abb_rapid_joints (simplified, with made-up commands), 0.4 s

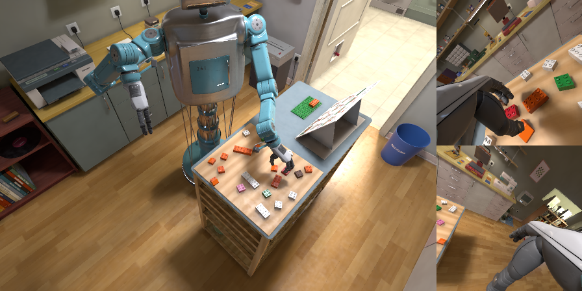R joints 79 55 -36 109 67 -105 38, 476 -318 442, 0 0 -100, 100 0 0, 96, tips 15 -12 123, 21 106 124, 4 106 125. L joints 43 7 -32 67 -10 -86 69, 589 211 80, 0 1 -100, -72 -70 0, 51, tips 15 -14 124, 24 -80 126, 6 -80 125. Torso joints 432. Base. Camera 1140 -232 1099, -59 15 -80, 26 96 -1
T_ROB_R: MoveAbsJ [78.5,55.1,-36.5,109.0,66.7,-105.2,37.7], v10, fine, tool0;
T_ROB_R: g_MoveTo 96.0;
T_ROB_R: Set_thumb [15.0,-11.9,123.1];
T_ROB_R: Set_index [21.2,105.6,124.3];
T_ROB_R: Set_middle [4.0,106.2,125.3];
T_ROB_L: MoveAbsJ [42.6,6.5,-31.8,66.9,-10.3,-86.2,68.6], v10, fine, tool0;
T_ROB_L: g_MoveTo 51.2;
T_ROB_L: Set_thumb [14.8,-13.6,124.5];
T_ROB_L: Set_index [24.1,-79.7,125.6];
T_ROB_L: Set_middle [6.5,-79.9,125.4];
Set_torso [431.7];
Set_base [0.0,0.0,0.0];

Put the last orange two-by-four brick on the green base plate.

T_ROB_R: MoveAbsJ [78.6,55.0,-36.5,109.0,66.8,-105.3,37.7], v10, fine, tool0;
T_ROB_L: MoveAbsJ [52.9,-1.3,-32.1,41.3,-12.0,-73.8,72.6], v300, fine, tool0;
T_ROB_L: g_MoveTo 51.0;
T_ROB_L: Set_thumb [14.7,-14.2,124.5];
T_ROB_L: Set_index [24.1,-79.9,125.6];
T_ROB_L: Set_middle [6.4,-79.9,125.3];
Set_base [0.0,-0.2,0.0];
